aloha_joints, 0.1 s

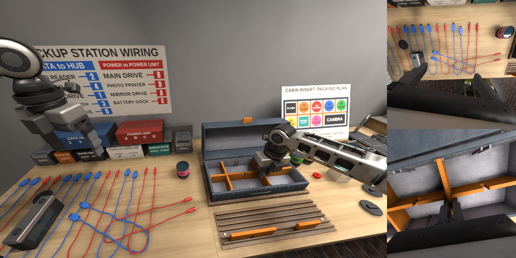R joints 70 41 -81 85 75 -84 28, 497 -220 48, 0 0 -100, 27 -96 0, 7. L joints 143 80 -123 120 107 -102 39, 330 351 273, 0 0 -100, 0 -100 0, 110. Torso joints 465. Base. Head 9 34. Camera 127 13 506, 82 12 -57, 15 -99 0
[2.488, 1.397, -2.152, 2.091, 1.859, -1.780, 0.681, 1.00, 1.225, 0.712, -1.417, 1.475, 1.315, -1.473, 0.488, 0.07, 0.465, 0.000, 0.000, 0.000, 0.149, 0.601]

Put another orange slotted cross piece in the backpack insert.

[2.488, 1.397, -2.152, 2.091, 1.859, -1.780, 0.681, 1.00, 1.216, 0.708, -1.420, 1.468, 1.309, -1.463, 0.486, 0.00, 0.465, 0.000, 0.000, 0.000, 0.147, 0.600]
